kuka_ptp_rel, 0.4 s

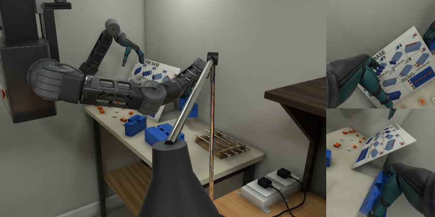R joints 72 21 -55 52 88 -77 -52, 687 -125 118, 0 0 -100, 26 96 0, 96, tips 16 -19 119, 21 113 121, 4 111 123, -13 111 120. L joints 52 19 -15 107 24 -115 21, 580 224 271, 0 0 -100, -100 0 0, 96, tips 15 12 123, 21 -106 124, 4 -106 125, -13 -107 122. Torso joints 354. Base. Camera -179 -1207 595, 52 78 -34, 83 -56 0

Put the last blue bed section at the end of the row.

R: PTP_REL {A1 -6.83, A2 14.19, A3 -1.59, A4 32.82, A5 -13.85, A6 7.47, A7 41.00}
R: SET_thumb({thumb_x -1.3, thumb_y -0.8, thumb_z 0.0})
L: PTP_REL {A1 0.06, A2 -0.02, A3 -0.03, A4 -0.11, A5 -0.02, A6 0.07, A7 -0.02}
